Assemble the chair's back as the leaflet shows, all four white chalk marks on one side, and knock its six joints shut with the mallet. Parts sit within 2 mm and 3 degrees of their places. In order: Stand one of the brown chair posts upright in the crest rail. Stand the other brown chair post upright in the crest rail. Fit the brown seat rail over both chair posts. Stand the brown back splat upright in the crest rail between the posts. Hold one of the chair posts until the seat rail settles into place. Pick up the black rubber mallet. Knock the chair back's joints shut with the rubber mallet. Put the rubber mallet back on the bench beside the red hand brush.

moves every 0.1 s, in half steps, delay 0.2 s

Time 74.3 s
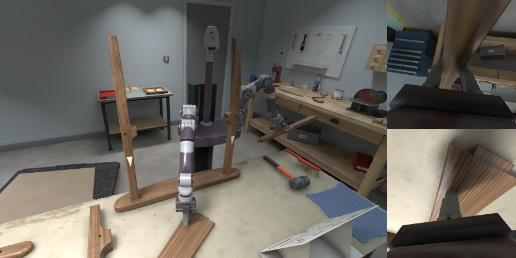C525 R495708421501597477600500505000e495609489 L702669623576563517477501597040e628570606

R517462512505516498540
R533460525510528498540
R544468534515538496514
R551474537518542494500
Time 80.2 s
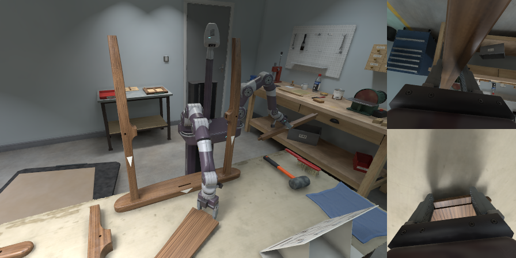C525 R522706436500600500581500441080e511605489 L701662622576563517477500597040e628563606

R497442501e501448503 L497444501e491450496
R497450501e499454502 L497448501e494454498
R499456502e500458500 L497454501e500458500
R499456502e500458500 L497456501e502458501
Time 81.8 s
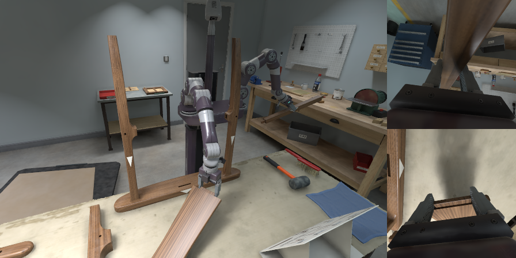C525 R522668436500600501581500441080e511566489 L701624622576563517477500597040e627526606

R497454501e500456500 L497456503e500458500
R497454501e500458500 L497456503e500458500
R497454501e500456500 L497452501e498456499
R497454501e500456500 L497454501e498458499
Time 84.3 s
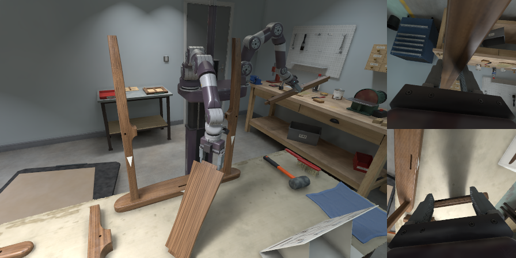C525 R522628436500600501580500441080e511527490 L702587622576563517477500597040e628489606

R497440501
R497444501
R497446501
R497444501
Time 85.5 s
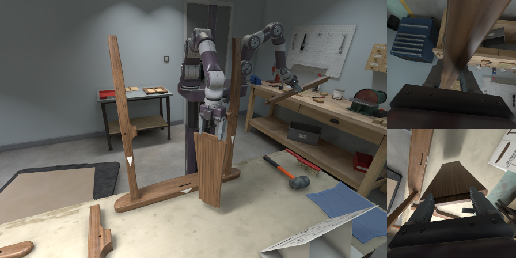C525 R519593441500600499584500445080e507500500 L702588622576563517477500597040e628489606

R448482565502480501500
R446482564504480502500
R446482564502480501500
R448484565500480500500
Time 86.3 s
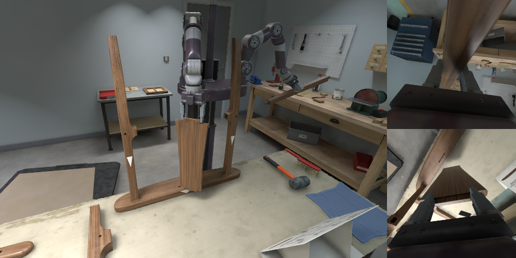C525 R498587467500600499596500473080e497484520 L702587622576563517477500597040e628489606

R446490564502482501500
R446492566502484501500
R448494565502484501500
R447496567502484501500
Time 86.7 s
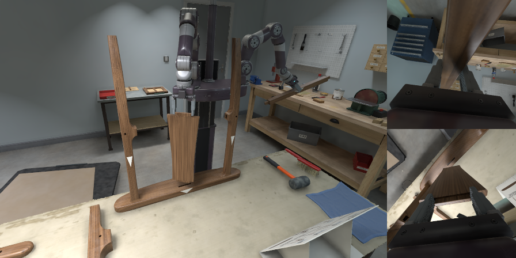C525 R487586481500600499599500486080e493479531 L702587622576563517477500597040e628489606

R448496565502486501500
R446498566502486501500
R446498564502484501500
R448496565500484500500
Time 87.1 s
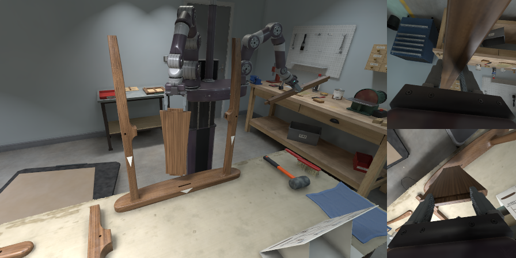C525 R477586495500600499600500497080e491477540 L701587623576563517477501597040e628489606

R448496565502486501500
R447496562502486501500
R455496555502488501500
R465496541500490500500
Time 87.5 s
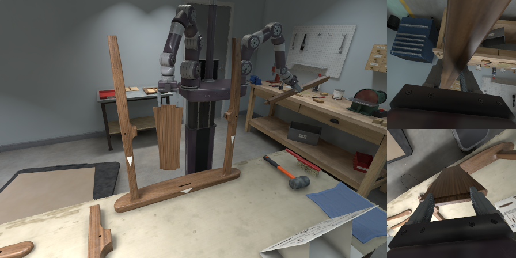C525 R466586508500600499600500509080e489476548 L701587623576563517477501597040e628489606

R480498522
hold
R496496498
hold
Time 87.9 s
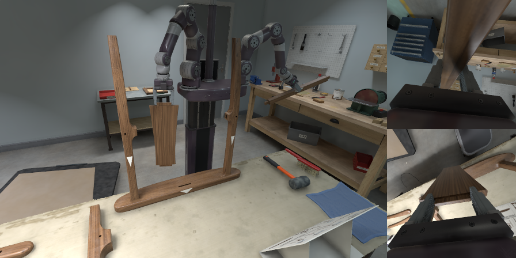C525 R462586514500600499599500513080e489475550 L701587623576563517477501597040e628489606

R499496497
R507498490500498500500
R518502479500494500500e493494480 Le496498498
R529506467500492500500e491492470 Le494500498
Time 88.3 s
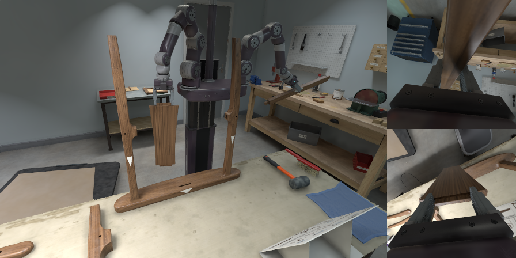C525 R463586513499600500599501514080e489475549 L701587623576563517477501597040e628489606

R538508462499490497500
R542508459499490497500
R540508458498490499500
R540508458498488499500
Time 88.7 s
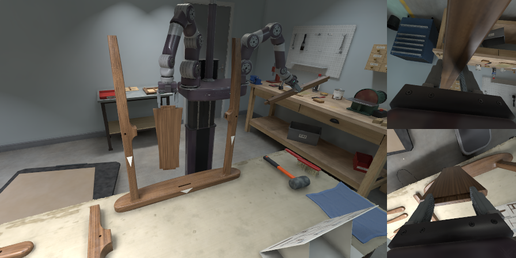C525 R470588506500600500598500520080e488475543 L701587622576563517477501597040e627490606

R539506460499488497500
R539508460498490499500
R539510460497490501500
R539510460498490499500
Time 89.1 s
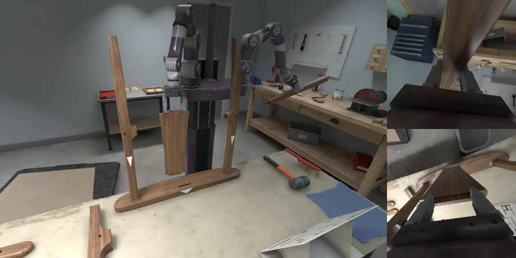C525 R479591497500600499596500528080e490477536 L701587623576563517477501597040e627489606

R538512462498490499500
R536516461498490499500
R534516462498490499500
R529514469498492499500
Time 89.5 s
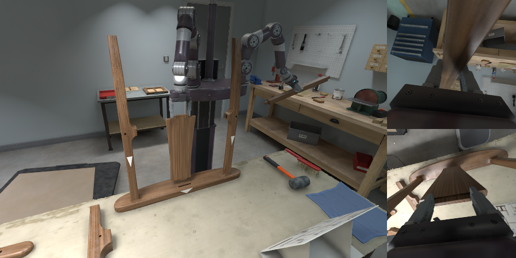C525 R488595489500600499594501535080e492480529 L702587622576563517477501597040e627489606

R523510477498494499500
R512504488
hold
hold
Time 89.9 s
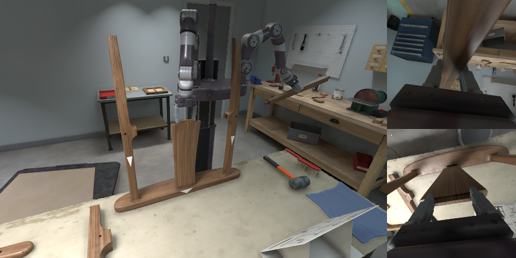C525 R493598483501600498592500539080e494483523 L702587622576563517477500597040e627489606

hold
hold
R495494502
R493494506
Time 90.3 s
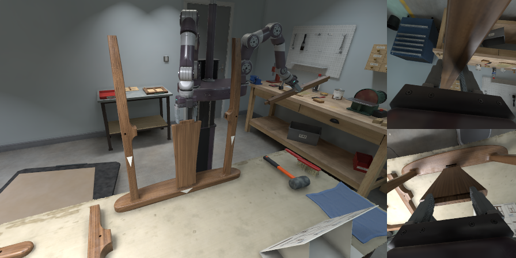C525 R493598483501600498592499539080e494483523 L702587623576563517477501597040e627490606

R496496509
R494496508
R491496507
R494494508
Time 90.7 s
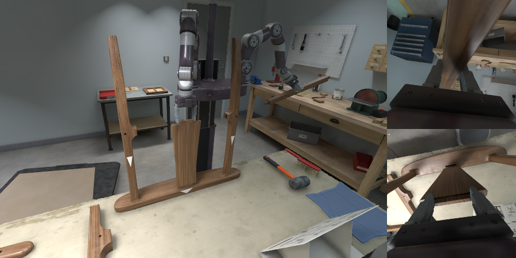C525 R492598485500600498592501539080e494482524 L702587622576563517477500597040e627490606

R493494510
R492494509
R493496510
R494496508
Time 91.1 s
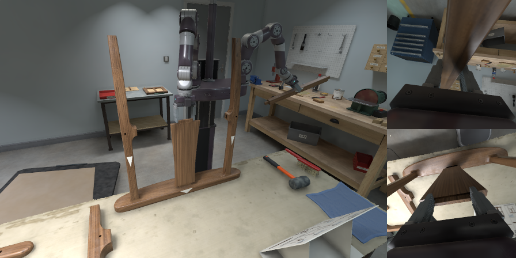C525 R491598486500600498592501539080e494482525 L701587622576563517477500597040e627490606

R492496508
R493496506
R498498506
R497500501
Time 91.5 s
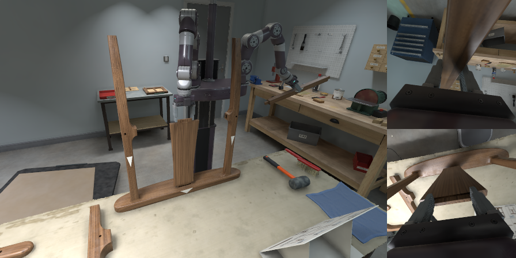C525 R490598488500600498592500540080e493482526 L702587622576563517477501597040e627490606

R496504500
R499506502
R499506502
R497508501
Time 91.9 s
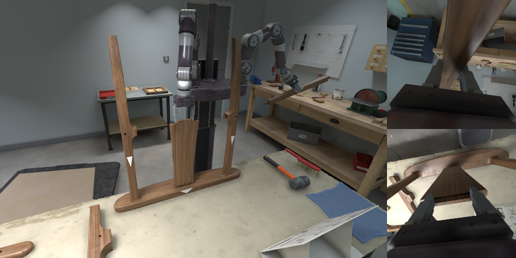C525 R490599488501600498592500539080e493482525 L702587622576563517477501597040e627489606

R497498501
R496496500
hold
hold
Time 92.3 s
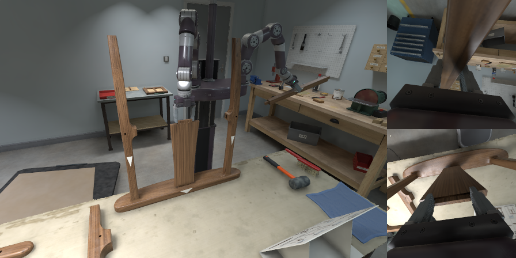C525 R491599488500600498592500539080e493482525 L702588623576563517477501597040e627490606

hold
hold
R499494497e501506509 Le490506498
R501490492
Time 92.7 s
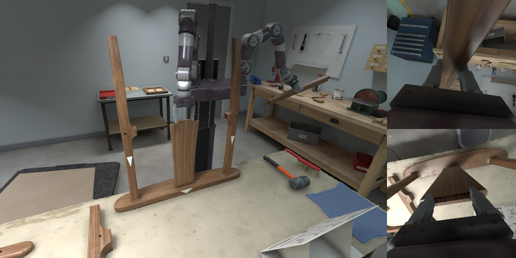C525 R490599488501600498592500539080e493482525 L702587622576563517477501597040e627490606

R502486486
R503482482
R504486485
R505488489
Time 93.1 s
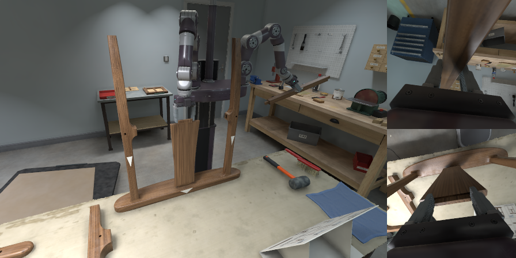C525 R491598485500600498592501539080e494483526 L701587622576563517477501597040e626490605

R501490494
hold
hold
hold
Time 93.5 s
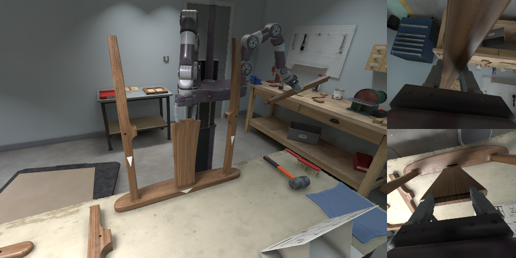C525 R492597484500600498592500540080e494483525 L702587622576563517477500597040e626490605

hold
R498496504
R498496506
R497496507
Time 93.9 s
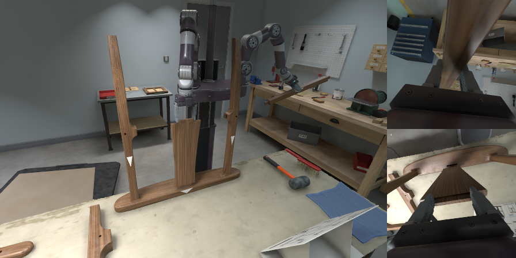C525 R492597484501600498592499539080e494483525 L702587622576563517477500597040e626490605

R499494508
R498496510
R496496509
R500496511
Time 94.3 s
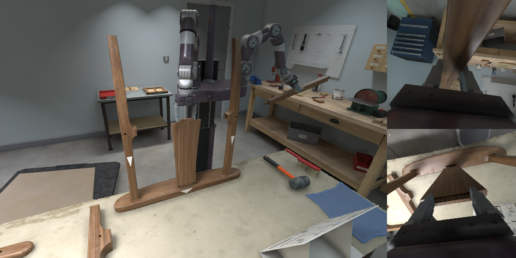C525 R492597485501600498592500539080e494482526 L702587622576563517477500597040e626490605

R500494511
R496496509
R499496508
R501496509
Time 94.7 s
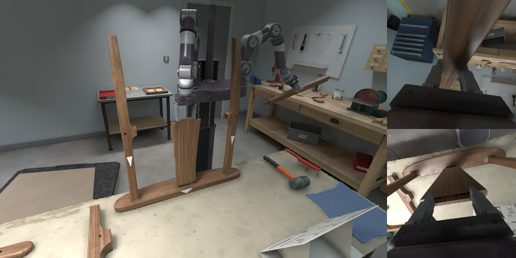C525 R492597487500600498592501539080e494482528 L702587622576563517477500597040e626490605

R498496506
R497498503
R499500502
R497504501
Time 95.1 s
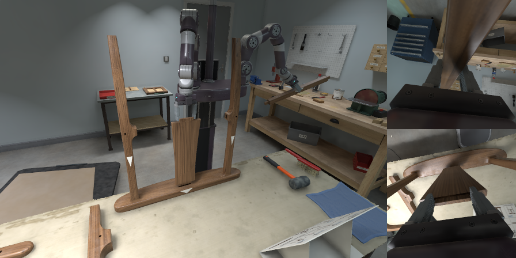C525 R492597488500600498592501539080e495482528 L702587622576563517477501597040e626490605

R496506500
R497506501
R499504502
R497506501
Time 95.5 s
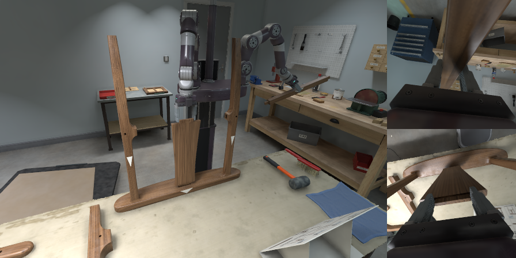C525 R493599488501600498592500539080e494483527 L702587622576563517477501597040e626490605

R497508501
R497498501
hold
hold
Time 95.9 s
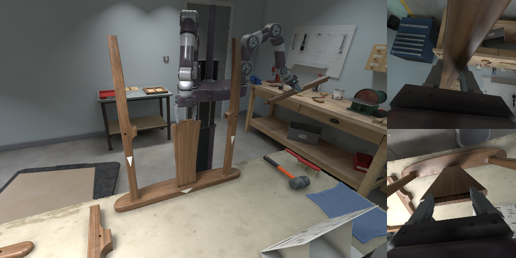C525 R493599488501600498592500539080e494483526 L702588623576563517477501597040e626490605

hold
hold
hold
R499494497
R501490492
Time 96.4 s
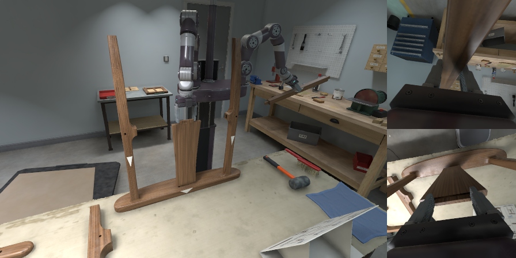C525 R493599488501600498592500539080e494483526 L702587623576563517477501597040e626490605

R503486484
R503484482
R504484485
R502486490
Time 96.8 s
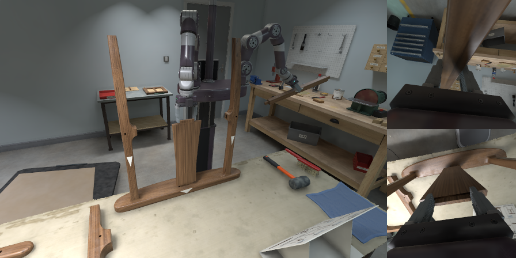C525 R493598486501600499592500539080e495483526 L702587622576563517477501597040e626490605

hold
R498494499
hold
hold
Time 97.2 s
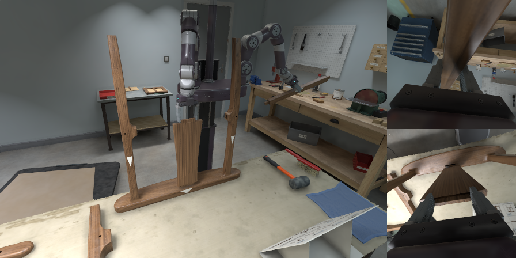C525 R494596484500600498592500539080e495482526 L702587622576563517477500597040e626490605

R496496500
R493496501
R496494505
R495494507
